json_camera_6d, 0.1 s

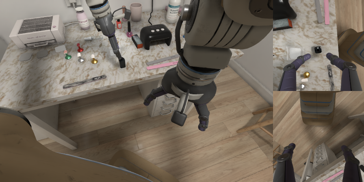R 94 57 326, 0 59 81, -88 -38 27, 126, tips 0 -74 146, 0 74 147. L -76 -162 518, 20 53 82, 23 79 -57, 43, tips 0 30 146, 0 -30 147. Camera 411, 0 -58 -81
{"right": {"position": [0.094, 0.057, 0.326], "rotation": [-0.467, 0.717, -0.518, -0.884, -0.378, 0.275], "gripper": 0.126, "thumb": [0.000, -0.074, 0.146], "index": [0.000, 0.074, 0.147]}, "left": {"position": [-0.076, -0.162, 0.518], "rotation": [0.951, -0.306, -0.038, 0.231, 0.789, -0.569], "gripper": 0.043, "thumb": [0.000, 0.030, 0.146], "index": [0.000, -0.030, 0.147]}}

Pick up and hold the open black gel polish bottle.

{"right": {"position": [0.094, 0.057, 0.326], "rotation": [-0.467, 0.717, -0.517, -0.884, -0.378, 0.274], "gripper": 0.126, "thumb": [0.000, -0.074, 0.146], "index": [0.000, 0.074, 0.147]}, "left": {"position": [-0.074, -0.158, 0.524], "rotation": [0.946, -0.324, -0.020, 0.257, 0.784, -0.566], "gripper": 0.044, "thumb": [0.000, 0.030, 0.146], "index": [0.000, -0.030, 0.146]}}
